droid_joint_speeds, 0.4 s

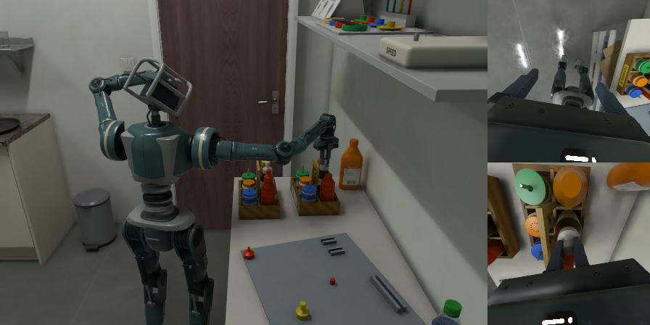R joints 64 70 -31 48 59 -108 -64, 395 -684 219, 0 -2 -100, 53 -85 1, 18. L joints 135 36 -96 109 131 -98 74, 332 117 407, 0 0 -100, 0 -100 0, 110. Torso joints 493. Base. Camera -1355 -755 982, 88 24 -41, 26 -97 -1

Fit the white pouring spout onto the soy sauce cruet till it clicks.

[-0.04, -0.03, -0.01, -0.06, 0.00, 0.06, -0.02, 1.00, 0.00, -0.03, 0.00, -0.03, 0.00, -0.01, 0.00, 0.00, -0.003, 0.000, 0.000, 0.000]
